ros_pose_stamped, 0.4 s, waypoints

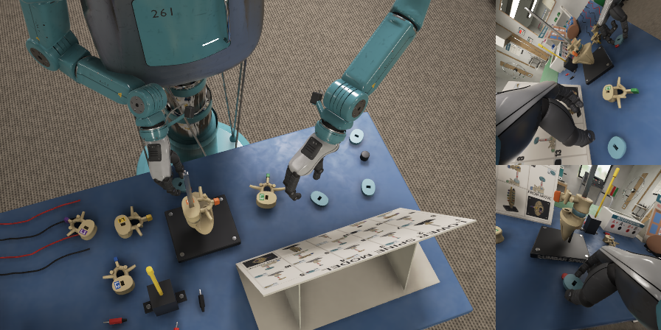R 325 -99 15, 16 30 -94, 87 -49 -1, 17, tips 15 25 124, 16 70 125, 6 45 64. L 467 164 112, 20 7 -98, -38 93 -1, 50, tips 15 -14 124, 24 -79 126, 6 -79 125. Base. Camera 921 -142 1151, -45 17 -87, 32 95 1
right_pose: {position: {x: 0.3254, y: -0.0992, z: 0.0148}, orientation: {x: -0.849, y: -0.498, z: -0.149, w: 0.092}}
right_gripper: {position: 0.0171}
right_thumb: {thumb_x: 0.0155, thumb_y: 0.0251, thumb_z: 0.1243}
right_index: {index_x: 0.0156, index_y: 0.0700, index_z: 0.1252}
right_middle: {middle_x: 0.0063, middle_y: 0.0445, middle_z: 0.0641}
left_pose: {position: {x: 0.4668, y: 0.1645, z: 0.1120}, orientation: {x: -0.193, y: 0.976, z: 0.016, w: 0.103}}
left_gripper: {position: 0.0501}
left_thumb: {thumb_x: 0.0151, thumb_y: -0.0139, thumb_z: 0.1243}
left_index: {index_x: 0.0237, index_y: -0.0788, index_z: 0.1255}
left_middle: {middle_x: 0.0064, middle_y: -0.0791, middle_z: 0.1252}
base: {forward: 0.0000, left: 0.0000, turn_left: 0.000}

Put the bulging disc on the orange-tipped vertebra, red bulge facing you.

right_pose: {position: {x: 0.3264, y: -0.0995, z: 0.0147}, orientation: {x: -0.848, y: -0.502, z: -0.147, w: 0.088}}
right_gripper: {position: 0.0014}
right_thumb: {thumb_x: 0.0154, thumb_y: 0.0311, thumb_z: 0.1233}
right_index: {index_x: 0.0165, index_y: 0.0625, index_z: 0.1237}
right_middle: {middle_x: 0.0063, middle_y: 0.0445, middle_z: 0.0636}
left_pose: {position: {x: 0.4735, y: 0.2150, z: 0.0920}, orientation: {x: -0.067, y: 0.985, z: 0.011, w: 0.161}}
left_gripper: {position: 0.0486}
left_thumb: {thumb_x: 0.0153, thumb_y: -0.0151, thumb_z: 0.1246}
left_index: {index_x: 0.0238, index_y: -0.0798, index_z: 0.1255}
left_middle: {middle_x: 0.0060, middle_y: -0.0793, middle_z: 0.1252}
base: {forward: -0.0004, left: -0.0001, turn_left: 0.000}
